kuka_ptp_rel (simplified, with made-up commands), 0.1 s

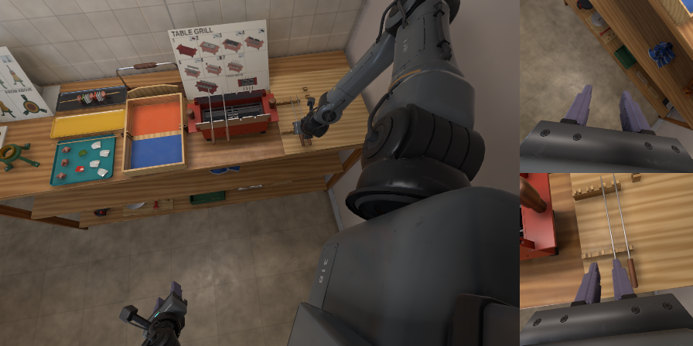R joints 9 89 -80 106 -2 -42 -34, 211 -601 113, 25 -43 -87, -86 -51 0, 23. L joints 62 51 -103 123 -33 -48 -65, 388 125 211, 43 -25 -87, -35 -93 10, 46. Torso joints 785. Base. Head -69 69. Camera 180 -52 932, 13 -34 -93, -93 -36 0

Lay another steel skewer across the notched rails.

R: PTP_REL {A1 -0.51, A2 0.08, A3 -0.48, A4 -0.33, A5 1.16, A6 0.42, A7 -0.31}
